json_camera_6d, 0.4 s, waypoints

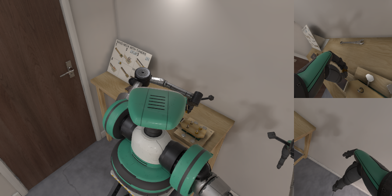R 620 271 913, 1 76 65, 67 -49 56, 96, tips 15 -11 123, 24 105 124, 6 105 125, -10 40 66, -21 39 59. L 268 81 1314, -1 75 66, 18 65 -74, 7, tips 14 -34 124, 24 -52 125, 7 -60 126, -11 -43 56, -22 -42 51. Base. Camera 1890, 0 -76 -65
{"right": {"position": [0.620, 0.271, 0.913], "rotation": [-0.743, -0.430, 0.512, 0.669, -0.490, 0.559], "gripper": 0.096, "thumb": [0.015, -0.011, 0.123], "index": [0.024, 0.105, 0.124], "middle": [0.006, 0.105, 0.125], "ring": [-0.010, 0.040, 0.066], "little": [-0.021, 0.039, 0.059]}, "left": {"position": [0.268, 0.081, 1.314], "rotation": [0.984, -0.114, 0.140, 0.180, 0.646, -0.742], "gripper": 0.007, "thumb": [0.014, -0.034, 0.124], "index": [0.024, -0.052, 0.125], "middle": [0.007, -0.060, 0.126], "ring": [-0.011, -0.043, 0.056], "little": [-0.022, -0.042, 0.051]}, "base": [0.000, 0.000, 0.000]}

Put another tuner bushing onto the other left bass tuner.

{"right": {"position": [0.620, 0.272, 0.913], "rotation": [-0.743, -0.431, 0.511, 0.669, -0.490, 0.559], "gripper": 0.096, "thumb": [0.015, -0.012, 0.123], "index": [0.023, 0.106, 0.124], "middle": [0.006, 0.106, 0.125], "ring": [-0.010, 0.040, 0.066], "little": [-0.021, 0.039, 0.059]}, "left": {"position": [0.290, 0.122, 1.264], "rotation": [0.984, -0.111, 0.142, 0.180, 0.643, -0.745], "gripper": 0.000, "thumb": [0.018, -0.055, 0.117], "index": [0.022, -0.044, 0.122], "middle": [0.006, -0.047, 0.120], "ring": [-0.011, -0.043, 0.056], "little": [-0.022, -0.042, 0.051]}, "base": [0.000, 0.000, 0.001]}
